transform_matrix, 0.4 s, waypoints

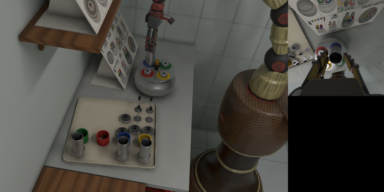R 558 -289 243, 0 -1 -100, -48 -87 0, 57. Camera 883 1023 1168, -17 -70 -69, -98 15 9
matrix: 0.875 -0.484 0.001 0.558 -0.484 -0.875 -0.006 -0.289 0.004 0.005 -1.000 0.243; gripper: 0.057

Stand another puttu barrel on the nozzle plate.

matrix: 0.875 -0.484 0.008 0.559 -0.484 -0.875 -0.002 -0.283 0.008 -0.002 -1.000 0.278
